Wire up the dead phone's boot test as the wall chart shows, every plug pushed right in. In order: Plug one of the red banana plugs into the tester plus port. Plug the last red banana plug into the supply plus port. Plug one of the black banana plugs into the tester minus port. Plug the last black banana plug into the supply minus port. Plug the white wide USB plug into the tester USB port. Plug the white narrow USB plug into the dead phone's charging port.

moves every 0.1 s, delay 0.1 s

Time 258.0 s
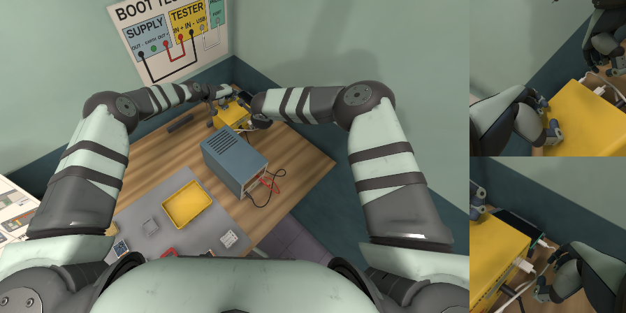C560 R523650371465591523577514562017t514519590i514560591m505536562r492534555e557562307 L498640390530594515432532434015t514480591i514441592m505464562r491466556e442570311 E501560

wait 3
R501500500
Lt500500499
hold
hold
R501498499t500496500i500504500 L500504498t499504500i499497500
R502495497t499493500i499507500 L501502498t499509501i499493499
R504489495t499490502i499510501 L500498498t498513501i499490499
R507483492 L499493497t497515502i499491501
R509477488501500501500 L497484495t498513500
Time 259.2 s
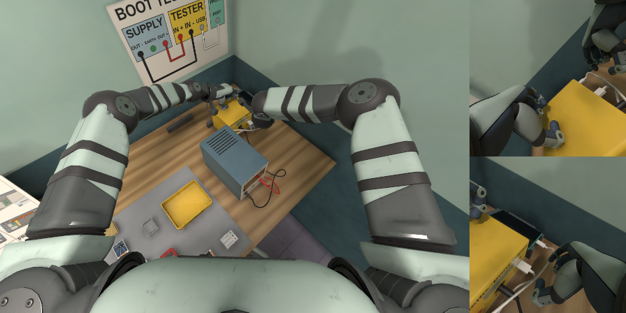C561 R524648370465591523577514562026t513513591i513566592m505536562r492534555e559560306 L498640390530594515432532434023t513485590i513435591m505464562r491466556e442570310 E501560

R512472484 L495477493t499508500
R515468482502500502500t500499500 L492473490502500499500t501499500
R517466480502500502500 L488472486502500498500t501496501
R517467479503500503500 L483471482503500497500t501495501
R516468480503500503500e530482485 L479471479504500496500e468476487
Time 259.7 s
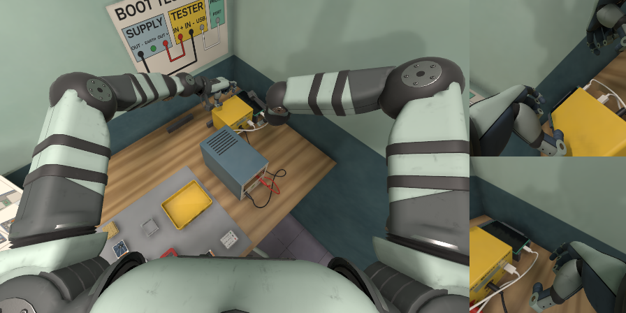C561 R531634362463589526577514563032t513508592i513570592m505536562r492534555e570548302 L495629386532593517432534435036t512495592i513430593m505464562r491466556e436558308 E501560

R515472482502500503500 L477473476504500495500e466479485
R512478486502500502500 L477476475504500494500
R508485490 L480481479504500495500
R505491494501500501500 L483485483503500496500
R502495497 L489489489
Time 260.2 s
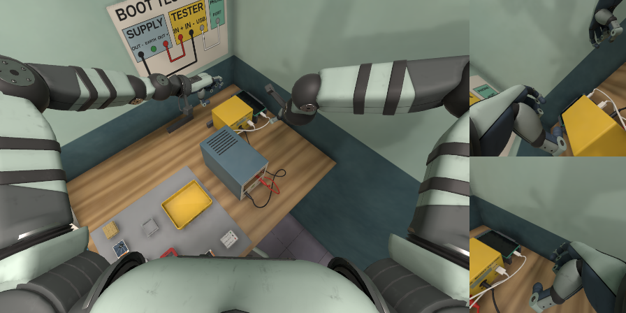C561 R537621355459586530576514563032t513508592i513570592m505536562r492534555e583540295 L484616376540589524436545438033t512492592i513429593m505464562r491466556e419546300 E501560

L493493493501500499500
L498496496
hold
hold
L500500498
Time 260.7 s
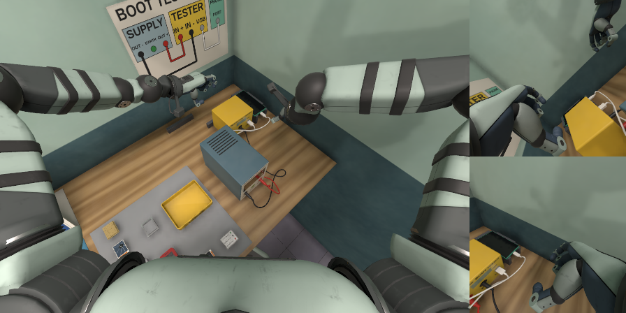C561 R538619354458586530576515564032t513508592i513570592m505536562r492534555e584539294 L480613373542587526437548438033t512492592i513429593m505464562r491466556e415544297 E501560

hold
hold
L500499499
R500499498
hold
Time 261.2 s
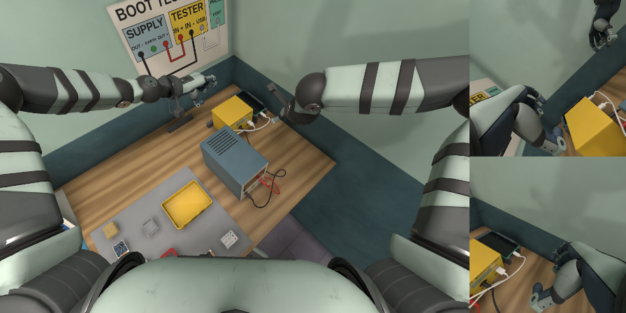C561 R538620354458586530576515564032t513508592i513570592m505536562r492534555e584539294 L480613372542587525437548438033t512492592i513429593m505464562r491466556e415544297 E501560

hold
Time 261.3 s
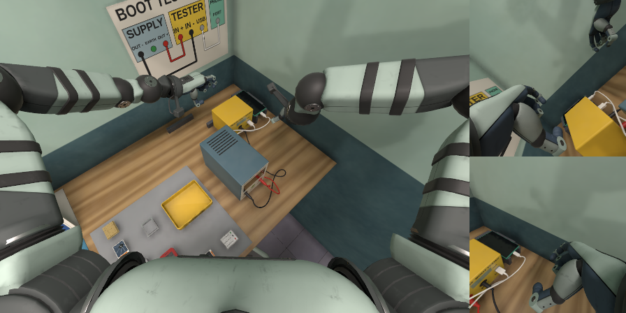C561 R538620354458586530576515564032t513508592i513570592m505536562r492534555e584539294 L480613372542587525437548438033t512492592i513429593m505464562r491466556e415544297 E501560

hold
hold
hold
hold
hold
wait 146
done
